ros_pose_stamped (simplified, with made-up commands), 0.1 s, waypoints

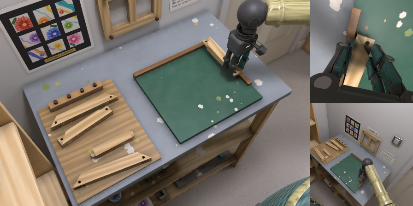R 569 -367 81, 0 1 -100, 18 98 1, 35. Base. Camera 232 304 890, 41 -36 -84, -66 -75 0
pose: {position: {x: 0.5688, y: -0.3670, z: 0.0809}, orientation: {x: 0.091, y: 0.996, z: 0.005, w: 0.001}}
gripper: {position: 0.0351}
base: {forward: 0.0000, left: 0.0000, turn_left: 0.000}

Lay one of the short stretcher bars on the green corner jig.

pose: {position: {x: 0.5633, y: -0.3633, z: 0.0625}, orientation: {x: 0.096, y: 0.995, z: 0.003, w: 0.001}}
gripper: {position: 0.0000}
base: {forward: 0.0001, left: 0.0000, turn_left: 0.001}
